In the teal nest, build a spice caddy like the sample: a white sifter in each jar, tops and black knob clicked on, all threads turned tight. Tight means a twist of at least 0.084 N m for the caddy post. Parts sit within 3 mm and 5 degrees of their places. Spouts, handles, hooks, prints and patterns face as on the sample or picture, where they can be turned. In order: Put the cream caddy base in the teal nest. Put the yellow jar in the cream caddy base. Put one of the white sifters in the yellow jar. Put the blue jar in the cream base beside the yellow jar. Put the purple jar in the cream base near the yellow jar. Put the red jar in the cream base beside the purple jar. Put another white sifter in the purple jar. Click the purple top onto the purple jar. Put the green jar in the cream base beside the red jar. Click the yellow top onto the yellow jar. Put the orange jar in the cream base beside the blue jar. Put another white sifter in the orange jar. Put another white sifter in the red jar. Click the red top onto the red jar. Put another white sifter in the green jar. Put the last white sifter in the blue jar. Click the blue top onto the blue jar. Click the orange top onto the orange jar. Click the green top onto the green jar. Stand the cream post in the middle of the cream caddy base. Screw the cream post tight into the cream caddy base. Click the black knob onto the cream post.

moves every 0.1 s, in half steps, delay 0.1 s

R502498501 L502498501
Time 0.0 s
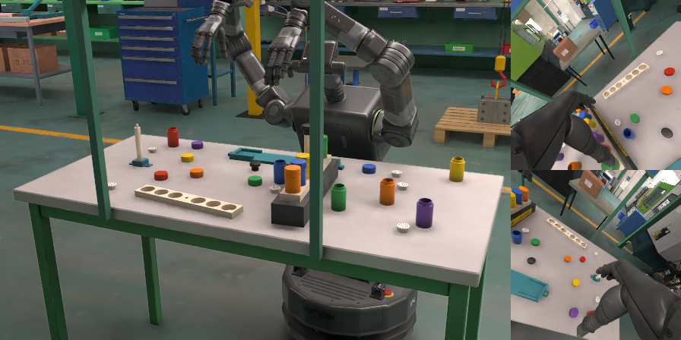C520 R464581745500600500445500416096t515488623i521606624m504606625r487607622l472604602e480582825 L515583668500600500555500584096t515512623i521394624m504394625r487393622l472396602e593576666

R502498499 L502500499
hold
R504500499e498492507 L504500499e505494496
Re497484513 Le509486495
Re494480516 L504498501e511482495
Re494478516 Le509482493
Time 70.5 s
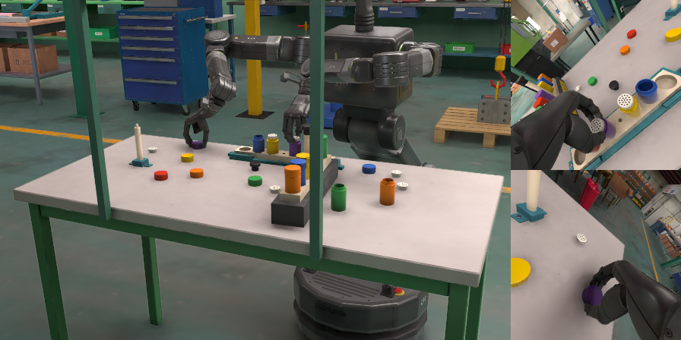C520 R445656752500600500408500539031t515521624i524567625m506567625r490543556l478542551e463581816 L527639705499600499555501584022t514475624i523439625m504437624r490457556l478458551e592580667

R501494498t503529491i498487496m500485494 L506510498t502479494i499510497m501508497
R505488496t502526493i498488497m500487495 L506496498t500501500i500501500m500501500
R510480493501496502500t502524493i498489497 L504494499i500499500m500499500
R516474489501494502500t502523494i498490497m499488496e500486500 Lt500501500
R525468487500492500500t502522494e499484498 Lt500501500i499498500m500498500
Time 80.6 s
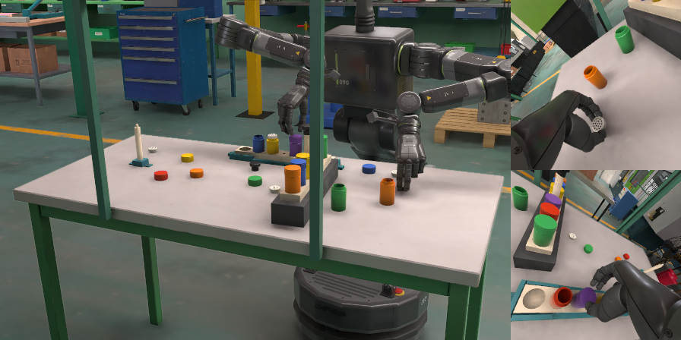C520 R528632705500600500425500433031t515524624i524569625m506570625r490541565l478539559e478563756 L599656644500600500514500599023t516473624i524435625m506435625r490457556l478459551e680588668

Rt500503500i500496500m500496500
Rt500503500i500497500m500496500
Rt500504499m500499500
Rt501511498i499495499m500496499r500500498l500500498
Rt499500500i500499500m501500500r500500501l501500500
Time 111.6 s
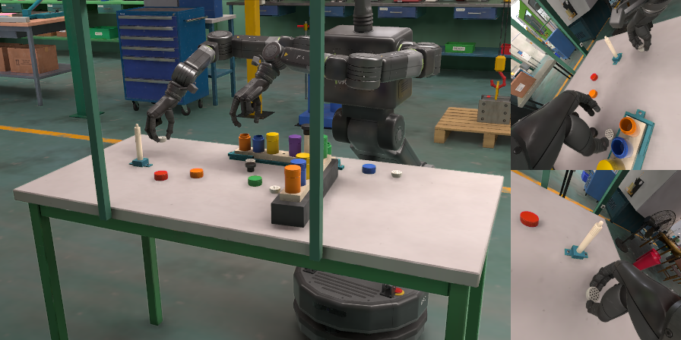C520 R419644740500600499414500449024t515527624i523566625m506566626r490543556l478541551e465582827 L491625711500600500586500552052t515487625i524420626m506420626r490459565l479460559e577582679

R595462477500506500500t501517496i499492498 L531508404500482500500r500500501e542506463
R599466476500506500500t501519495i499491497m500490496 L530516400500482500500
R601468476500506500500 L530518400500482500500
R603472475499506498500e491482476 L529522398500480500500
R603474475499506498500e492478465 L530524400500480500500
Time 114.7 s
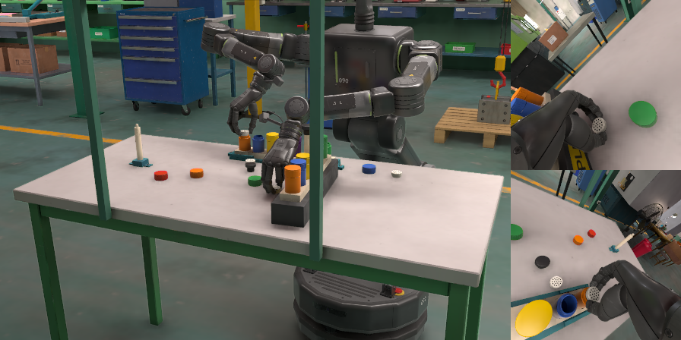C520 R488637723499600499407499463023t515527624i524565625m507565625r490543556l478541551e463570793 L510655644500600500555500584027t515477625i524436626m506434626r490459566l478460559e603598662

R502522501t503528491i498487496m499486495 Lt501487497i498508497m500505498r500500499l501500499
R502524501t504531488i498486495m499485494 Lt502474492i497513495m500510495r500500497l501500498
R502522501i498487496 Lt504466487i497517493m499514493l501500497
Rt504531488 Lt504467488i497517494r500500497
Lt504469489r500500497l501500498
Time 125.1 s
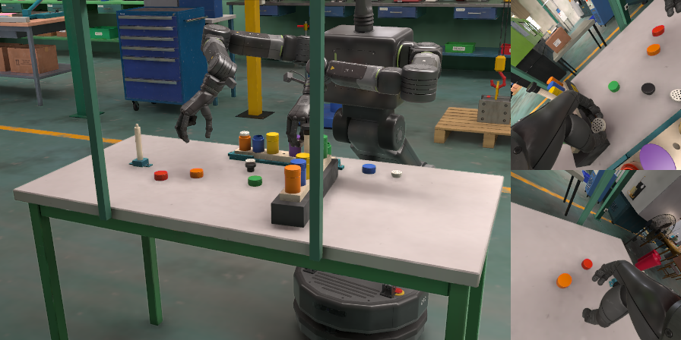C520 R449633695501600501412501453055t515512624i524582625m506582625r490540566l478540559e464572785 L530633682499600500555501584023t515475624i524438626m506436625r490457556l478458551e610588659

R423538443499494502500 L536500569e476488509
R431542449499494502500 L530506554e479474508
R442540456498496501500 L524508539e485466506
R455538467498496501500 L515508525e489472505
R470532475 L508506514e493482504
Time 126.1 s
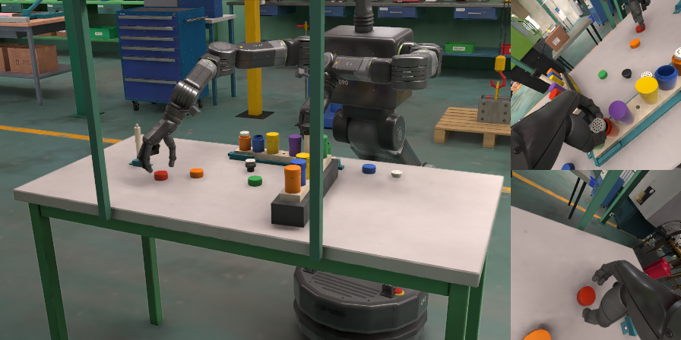C520 R425649677500600500415500447055t515512624i524582625m506582625r490540566l478540559e469584765 L539634700500600500555500584023t515475624i524438626m506436625r490457556l478458551e604580661

R502498501
hold
hold
Lt502480494
L504498501
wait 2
R502498501t500501500i500499500 L502498501
R502506499t500505500i500495500m500495500 L501500502t503472491i497517494m500511496
R503518497 L500502500t503469489i496518493m500513495
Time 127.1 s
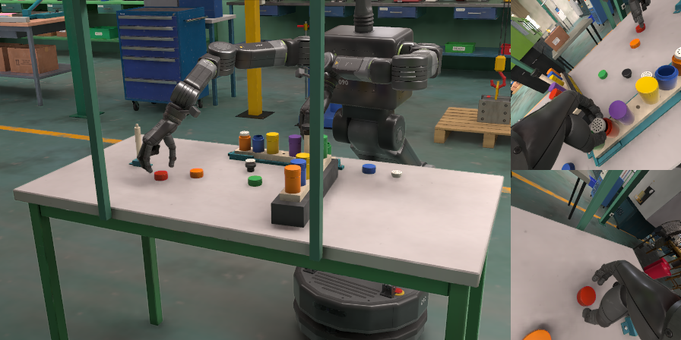C520 R425649677500600500415500447055t515512624i524582625m506582625r490540566l478540559e469584765 L539634700500600500555500584023t515475624i524438626m506436625r490457556l478458551e604580661

R503524497t500505500i500495500m500495500 L500504500i496519492
R504524499t500504500i500495500m500495500 L502506499t504469488m500513494
R502516501t500504500i500495500m500495500 L502508499t504468488
R502508501t500504500i500495500m500495500 L502510499
Rt500504500i500495500m500495500 L502510501
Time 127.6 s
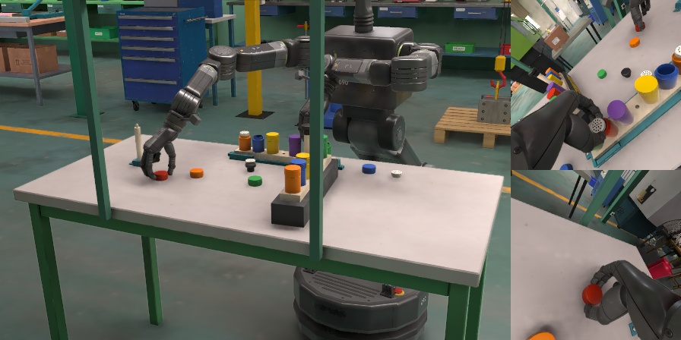C520 R425655677500600500415500447039t515519624i524573625m506573625r490540566l478540559e470588764 L539636700500600500555500584022t514475624i524439626m506436625r490457556l478458551e604581661

Rt500504500i500495500m500495500 L502510501
Rt499500500i500499500m500499500 L502514501
Rt500512498i499495499m500495498r500500499l501500499 L502516501
Rt502524494i499489497m500490496r500500497l501500498 L504516501
Rt503532489i498485495m500486494l501500497 L504520501
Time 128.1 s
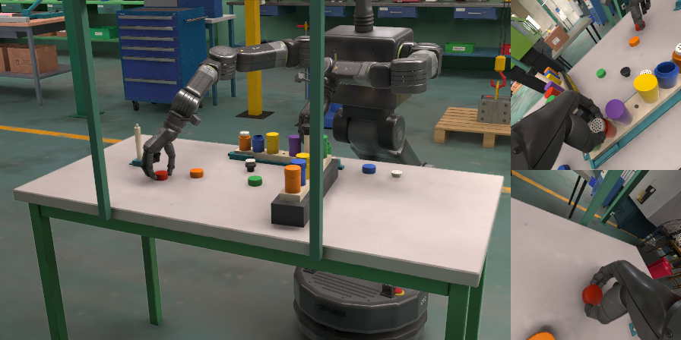C520 R425655677500600500415500447034t515521624i523570626m506570625r490540565l479540559e470588764 L538638700499600500555501584022t514475624i524439626m506436625r490457556l478458551e604583661

Rt503530490i498485495r500500497
Rt503531490i498483495m499485494r500500497l500500498 Li497516494m499514494
Rr500500497l500500498
R502498499r500500497l500500498
hold
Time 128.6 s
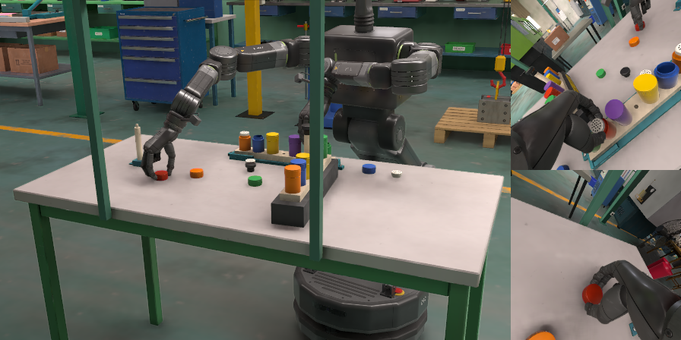C520 R425655677500600500415500447032t515523624i524570625m506569625r490540561l479540555e470588763 L538638700499600500555501584022t514475624i523439625m506437624r490457556l478458551e604583661

Rm500485495r500501497l500501498 L506520500t505463485i497519492m500516493
L506522500t505462484i497520492m500517492
L506524500t505461484
Rr500501498l500501498 L506526500
hold
L505526503
Rr499502499
hold
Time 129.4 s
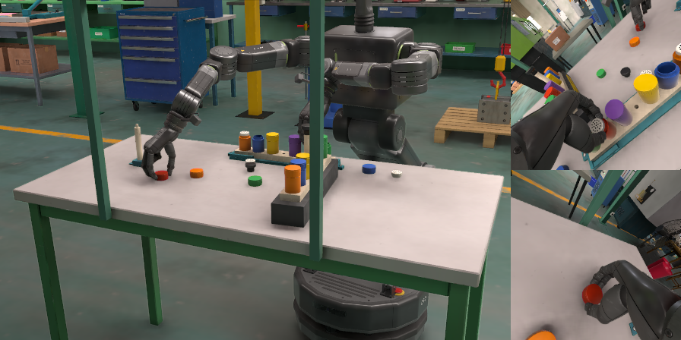C520 R426655677500600500415500447032t515523624i524569625m506569625r490542556l478542551e470588763 L538639700499600499554501584022t515475624i524440625m507437624r490457556l478458551e604584661

hold
R502494499t503528491i498485496m500487495 L506510500t502479494i498510497m499509497
R504490501t503525493i498486497m500488496 L507498502t500501500i500501500m500501500
R511482501t502523493i498487497m500489496 L504496501i500499500m500499500
R516476504t502522494 L505496503t500501500i500499500m500498500
R523472506i499488497m500490497 Lt500501500i500498500m500498500
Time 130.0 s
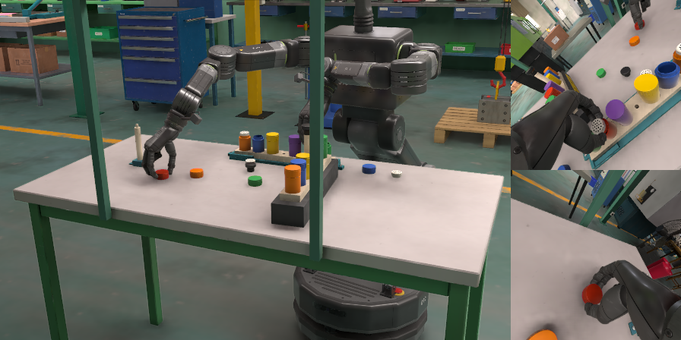C520 R426654677500600500415500447032t516522624i523570626m506569625r490543556l478542551e470587764 L538638699500600500555500584026t514478624i524438626m507436625r490457556l478458551e604583661

R529472506500498500500t501521495 L505494503t500502500i500498500m500497500
R537468506500496500500t501520495m500491497 L504490499t501506500i500488499m500491500r500502504l500501503
R544466508 L504484499500502500500t501507500i499485499m500488500r500501503
R557466511500496500500i498489497 L510476497500506500500t500504500i500489500m500492501r500502507l501502506e515480496
R563466511 L515468494500510500500t500501500r500500504
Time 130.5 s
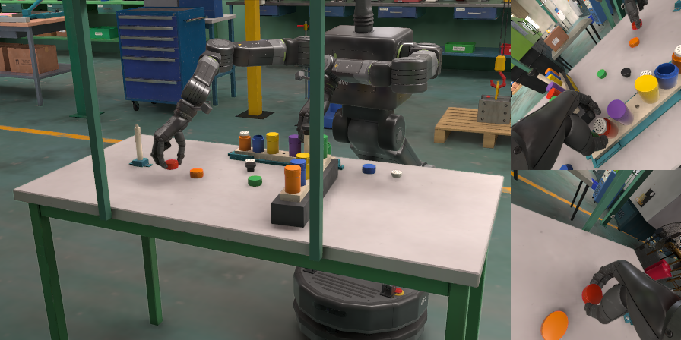C520 R435646679500600500416500446032t515522624i524570626m506569625r490543556l478542551e467582769 L539636700500600500556500583045t515484624i524425625m506424625r490458559l478460554e604582661

R568466512502496499500t501520495e497472518 L522460490500516500500r500500504l500500503
R570470513502496499500e497474513 L530456487500522500500r500500502l500500502
R575472514502494499500e498476515 L537454483500528500500r500500502
R579474515500494500500e498480515 L540454480500534500500
R581478514500494500500e499484511 L546460479500538500500r500501501l501500501
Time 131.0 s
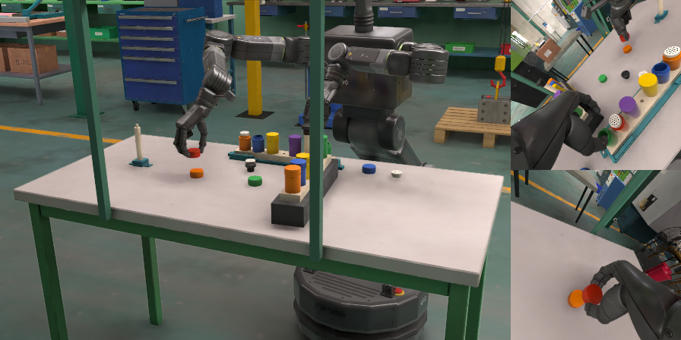C520 R450640682500600500418500443032t515522624i523570625m506569625r490543556l478542551e466575774 L544627697500600500568500574046t515484624i524422626m507423626r490459564l478461558e616576658

R579480515e501486504 L548468478500540500500r500501501
R579480515501496498500e503486497 L548474478500540500500
R581478514499494498500e502484501 L547478476500540500500r500501501
R581484514500494500500e505484495 L548484478500540500500
R581482514500494500500 L550488478500540500500
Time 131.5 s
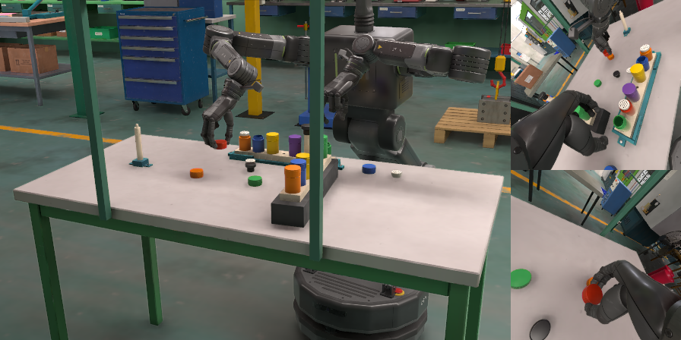C520 R472634686500600500421500439032t515522624i523570625m506569625r490543556l478542551e466571776 L557619691500600500590500543046t515484624i524422626m507423626r490460566l479461559e642575656

R581484514502494499500 L550494478500540500500
R580484517502494499500 L547498476500540500500
R580484517 L545498477500540500500
R580484517499494498500 L545498477500540500500
R579486515499494498500e514482475 L548500478500540500500
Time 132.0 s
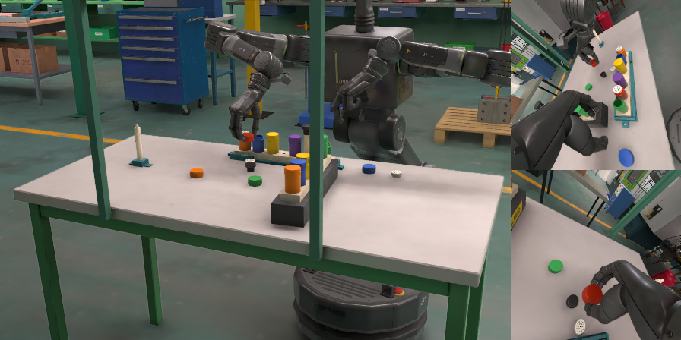C520 R490631690500600500424500436032t515522624i523570625m506569625r490543556l478542551e468568773 L568618685500600500599500513046t515484624i524422626m507423626r490460566l479461559e665580661

R580488517500494500500 L548500478500540500500
R580488517502496499500 L548502478500542500500
R580490517502494499500 L546508479500542500500
R577492516500494500500 L546518479500540500500
R575496516500494500500 L546530479499540498500
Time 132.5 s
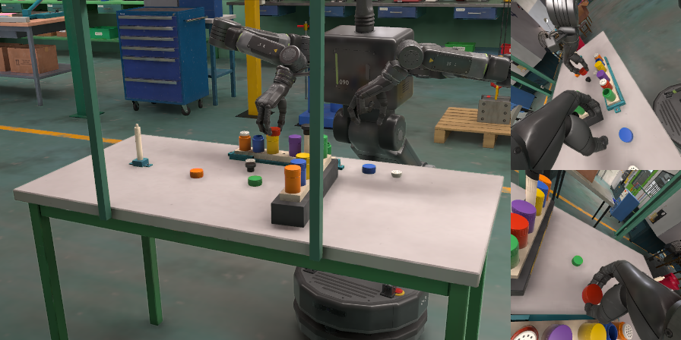C520 R513628694500600500427500431032t515522624i523570625m506569625r490543556l478542551e473564765 L581619679499600501597501474046t515484624i524422626m507423626r490460566l479461559e679584668

R573500517e527488457 L546542479498540499500
R569502516499496498500e530488458 L544552479498540501500
R563506516500496500500 L545562481500540500500
R556508513500496500500 L543568482499538498500
R547510512502496499500 L539570483498534499500
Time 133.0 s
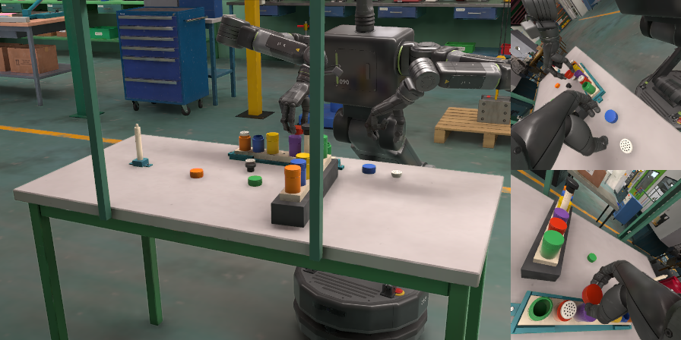C520 R530629698499600500430500429032t515522624i523570625m506569625r490543556l478542551e480562755 L593632673500600501582501443046t515484624i524422626m507423626r490460566l479461559e686587673

R536508509 L533566484498530501500
R527506507499498498500 L524556491500524500500
R521506507 L519544495500518500500
R514506506500498500500 L512528497498510501500
R510504506 L506518498498506501500
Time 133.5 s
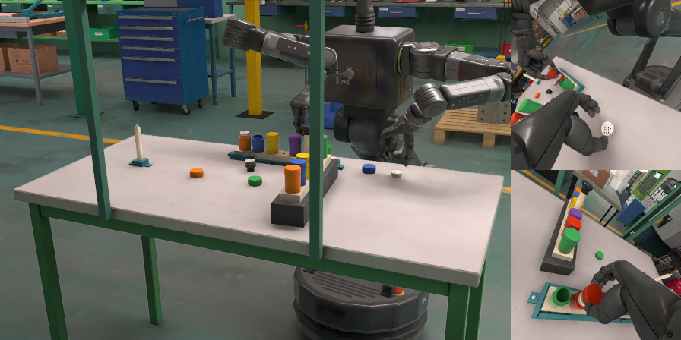C520 R538631699500600500431500427032t515522624i523570625m506569625r490543556l478542551e485563748 L600647670499600501568501427046t515484624i524422626m507423626r490460566l479461559e686591674

R505502505
hold
hold
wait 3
R497498503 L497496503
hold
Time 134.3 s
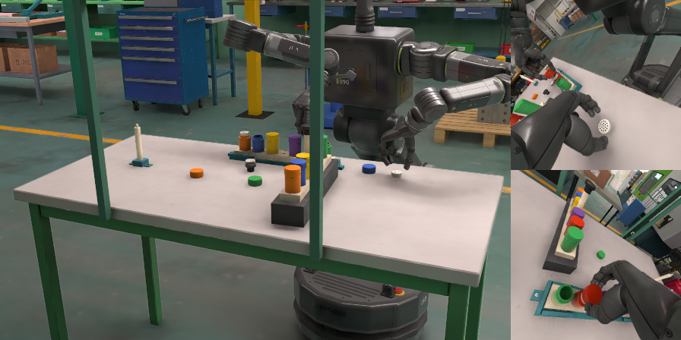C520 R539632700500600501432500427032t515522624i523570625m506569625r490543556l478542551e486563747 L601649669499600500567500425046t515484624i524422626m507423626r490460566l479461559e686591674

hold
hold
R499500502t502523494i499488497m500489496 L501510502t500497500i500503500m500503500
R499502502t503534488i498482495m500484494r500500501 L501522502t500495500i500506500m500506500
R499506504t503536487i498481494m500483493 L501530502t500495500i500506500
R499508504t504537486i498480494m499482493 L499528502t500496500i500506500m500506500
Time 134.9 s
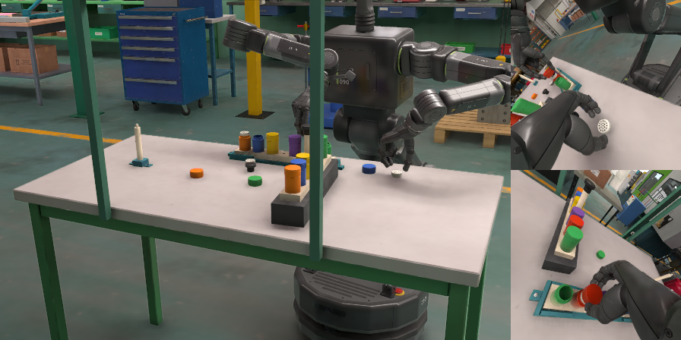C520 R539632700500600501432500427032t515522624i524569625m506569625r490543556l478542551e485563747 L600651670499600500567500426041t515482624i524425626m506426626r490460566l479461559e686592673

R499510502 L499520502t500496500i500506500m500506500
R501510502 L499510502499500498500t500496500i500506500m500506500
R501512502498500501500 Lt500496500i500506500m500506500e497496497
R501514502 Lt500496500i500506500m500506500
R499516502 L501498502t500499499i499502499m500502499
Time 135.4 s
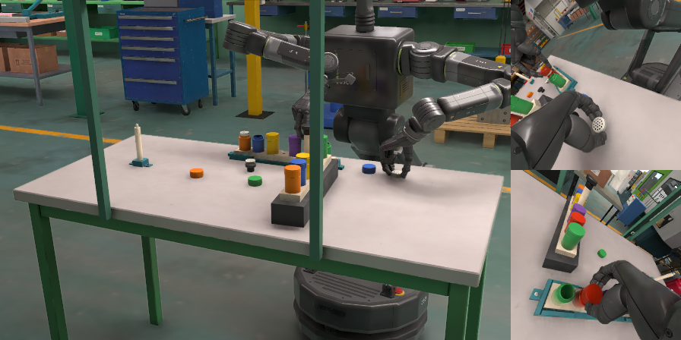C520 R539635700500600500432500427031t515523624i525569625m506569625r490543556l478542551e485565746 L600656670500600500567500425027t515476625i524435626m506435626r490460566l479461559e685593673

R499514502 Lt501485496i498507497m499506496r500499498l500500499
R499516502e505506495 Lt503471490i498512495m499512494r500500497l500500497
R501516504e501502496 Lt504463486i498517494m499516493r500500497l501500497
R501520504 Lr500500497
R499526504 Li497518494m500516493r500500497l501499498
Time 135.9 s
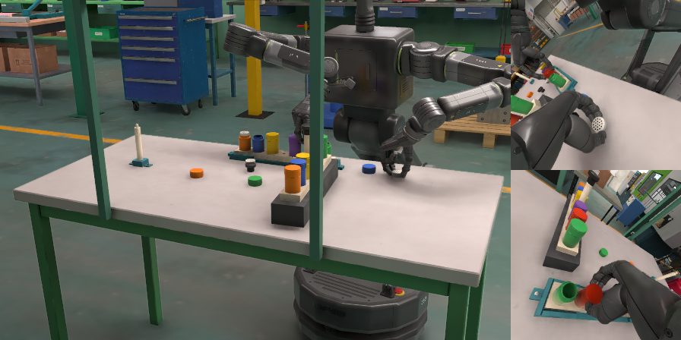C520 R539638700500600499431499427031t515523624i525569625m506569625r490543556l478542551e486567746 L600656670500600500567500425023t515474624i524436625m506437625r490460563l479461557e685593673

Lt503466486r500500497l500500498
R499524504 Li496519493r500500497l500500498
Lm499517492r500499497l500500498
hold
Lr500499498l500499498
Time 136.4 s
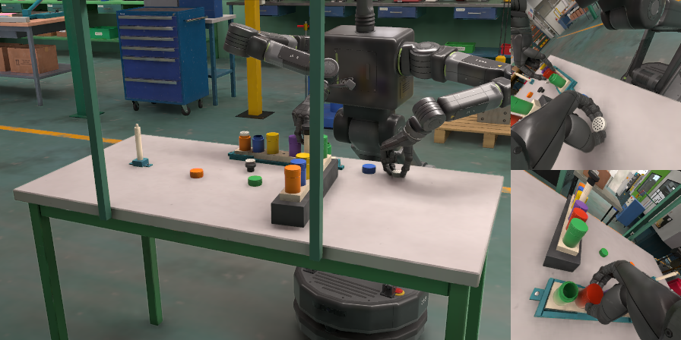C520 R539639700499600498431498427031t515523624i524569625m506568625r490543556l478542551e486567745 L600656670500600500567500425022t515473624i524436625m507436625r490460559l479460554e685593673

hold
hold
L497498497r500499499l500499499
hold
hold
Lr499499499
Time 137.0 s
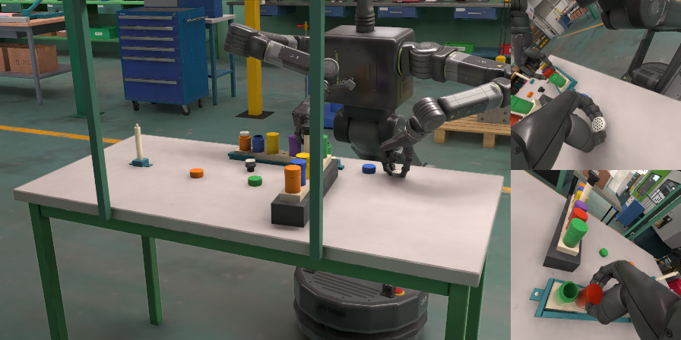C520 R539639699499600498431498427031t515523624i524569625m506568625r490543556l478542551e486567745 L600656669500600500567500425022t515474624i524436625m507436625r490458556l478458551e685593672

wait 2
R499508504t502520495i498490498m500491497 L496496501t503470489i497516494m499514494r500499500
R499496504t501500500i500499500m500499500 L494490502t502474491i498514495m499513495
R499496504t500499500i500501500m500501500 L492484502500502500500t502476492i498513495m499512495
Rt500499500i500501500m500501500 L491480507500504500500t501478493i498512496m499511495
R499496504t500499500i500502500m500502500 L488478510500506500500t501479494m499510496
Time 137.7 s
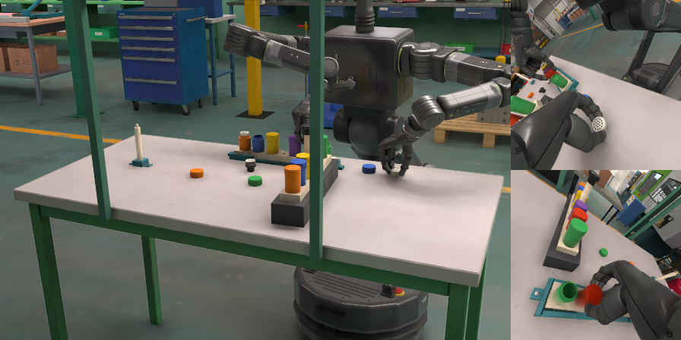C520 R539638700500600500432500427035t515520624i524570625m506570625r490543556l478542551e486567746 L599654669500600500566500425023t515474624i524436625m506436625r490457556l478458551e684593672

Rt500498500i500502500m500502500 L484474511500508500500t501480494i498511497
R499490502t500493500i500508500m500509500r500498503l500499503 L477470515500510500500t501480494m500509496
R497488503500498500500i500508500m500509500r500499504 L470466519500514500500t501481495
R492482502500494500500r500500504l501498506 L462464521500516500500
R490476503500490500500t500499500i499502500r500500502 L459464524500518500500i498510497m500509497e455492473
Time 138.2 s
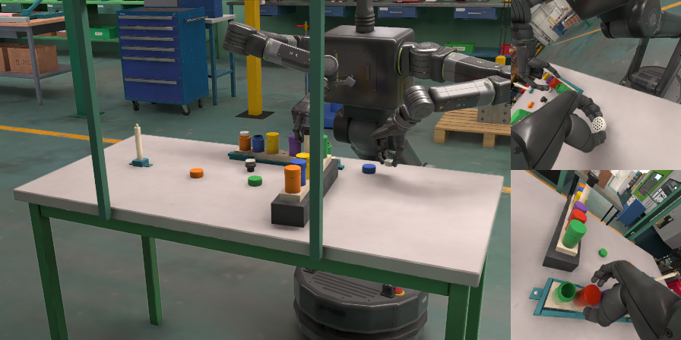C520 R539636700500600500432500426051t515514624i524579626m506579625r490542560l478540554e485566746 L594647672500600500559500419023t515474624i524436625m506436625r490457556l478458551e680592669

R485472504500484500500r500500502l500500503 L455466525500520500500m500508497
R479474506500478500500r500500502l500500502 L454468528500522500500t502481495
R471480506499472498500m501500500r500500502 L448470529500522500500
R466484505498468499500r500500502 L444472530500524500500
R462490507498464501500l501500501 L444476530500524500500
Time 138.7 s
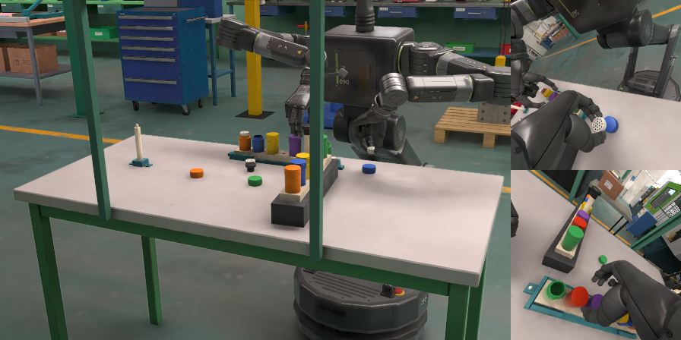C520 R533631700500600500447500415052t515513624i523580626m506580625r490542563l478539558e479563755 L582639678500600500543500410023t515475624i524436625m506436625r490457556l478458551e667591662

R463496508500462500500r500499501e461504569 L444478530500524500500
R463498508500460500500r500499501 L446478530500526500500e422492481
R462498507500460500500 L447478532500526500500e423488484
R460500507500460500500r500499501 L447482532500524500500
R460500507500462500500 L448488529500522500500
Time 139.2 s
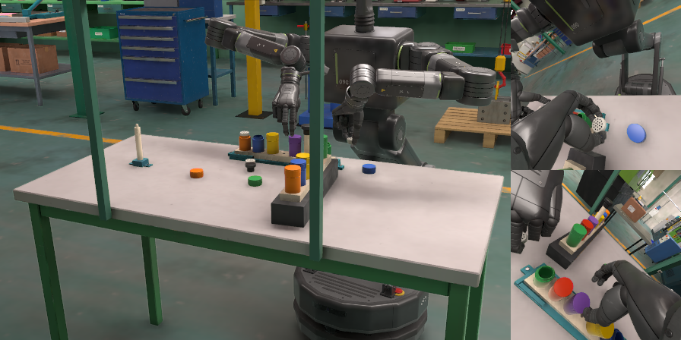C520 R524630701500600500478500402052t515513624i523580626m507580625r490541565l479539559e469565773 L567633686500600500522500402023t515475624i524436625m506436625r490457556l478458551e647590656

R460500507500462500500 L451492526500522500500
R462498507500460500500r500500501 L455496525498520501500
R462498507500460500500 L461498524498520501500
R462498507500460500500 L464500521501518502500
R464500506500460500500 L471502516501514502500
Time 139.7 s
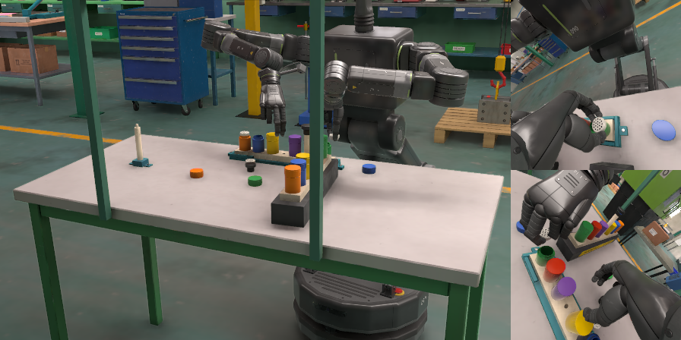C520 R515630703500600500509500400052t515513624i523580626m507580625r490540566l479539559e464569788 L556632691501600500505500400023t515475624i524436625m506436625r490457556l478458551e629590655

R464502504500460500500 L479506512500510500500
R464506504498460501500e496514522 L486506510500508500500e474496503
R462512507498460501500 L490506507500506500500
R462518507499460502500 L493502506
R464526506501460502500 L495502505500502500500
